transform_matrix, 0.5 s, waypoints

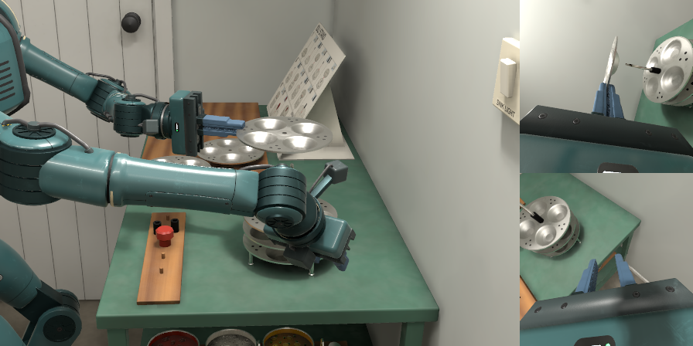R 607 -474 126, 50 46 -74, 69 -72 2, 32. L 532 -169 228, 88 -47 1, 2 2 -100, 3. Base. Camera 305 -1276 628, 22 89 -40, 97 -23 2
right matrix: 0.522 0.694 0.496 0.607 0.522 -0.719 0.459 -0.474 0.675 0.019 -0.738 0.126; gripper: 0.032
left matrix: -0.469 0.018 0.883 0.532 -0.883 0.021 -0.469 -0.169 -0.027 -1.000 0.006 0.228; gripper: 0.003
base: 0.000 0.000 0.000

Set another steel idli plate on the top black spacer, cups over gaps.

right matrix: 0.519 0.701 0.489 0.607 0.522 -0.713 0.468 -0.473 0.677 0.013 -0.736 0.126
left matrix: -0.482 0.018 0.876 0.536 -0.876 0.018 -0.482 -0.200 -0.024 -1.000 0.007 0.224; gripper: 0.000
